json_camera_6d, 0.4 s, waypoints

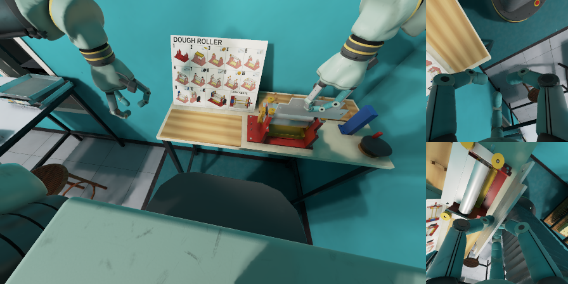R 304 -103 428, 0 56 83, -15 82 -56, 0, tips 0 -13 144, 1 1 144, -9 4 143. L -257 -107 455, 1 56 83, -13 82 -56, 35, tips 0 26 133, 22 -13 132, -22 -13 133. Base. Camera 513, 0 -57 -82
{"right": {"position": [0.304, -0.103, 0.428], "rotation": [0.988, 0.126, -0.084, -0.152, 0.816, -0.558], "gripper": 0.000, "thumb": [0.000, -0.013, 0.144], "index": [0.001, 0.001, 0.144], "middle": [-0.009, 0.004, 0.143]}, "left": {"position": [-0.257, -0.107, 0.455], "rotation": [0.992, 0.099, -0.077, -0.125, 0.819, -0.559], "gripper": 0.035, "thumb": [0.000, 0.026, 0.133], "index": [0.022, -0.013, 0.132], "middle": [-0.022, -0.013, 0.133]}, "base": [0.000, 0.000, 0.000]}

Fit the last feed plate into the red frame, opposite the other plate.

{"right": {"position": [0.305, -0.106, 0.424], "rotation": [0.988, 0.125, -0.086, -0.152, 0.816, -0.558], "gripper": 0.009, "thumb": [0.000, 0.003, 0.136], "index": [-0.019, -0.011, 0.126], "middle": [0.011, -0.006, 0.129]}, "left": {"position": [-0.257, -0.107, 0.455], "rotation": [0.992, 0.100, -0.076, -0.125, 0.820, -0.559], "gripper": 0.036, "thumb": [0.000, 0.026, 0.133], "index": [0.022, -0.013, 0.132], "middle": [-0.022, -0.013, 0.133]}, "base": [0.000, 0.000, 0.000]}
